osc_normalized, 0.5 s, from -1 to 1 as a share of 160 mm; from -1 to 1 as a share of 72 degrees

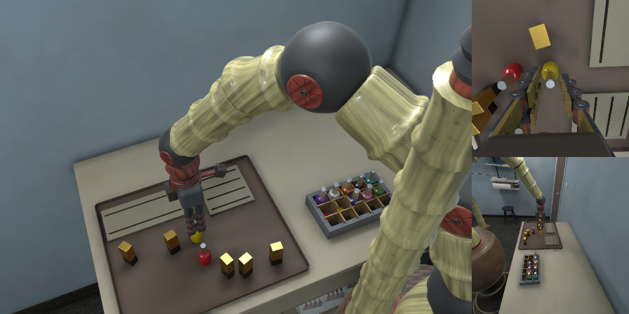R 354 472 85, 0 1 -100, 93 37 0, 28. Base. Camera -234 344 1011, 65 2 -76, -1 -100 -3

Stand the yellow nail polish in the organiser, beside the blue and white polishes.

[-0.003, -0.005, -0.002, -0.002, 0.001, 0.000, 0.87, 0.000, 0.000, 0.000]
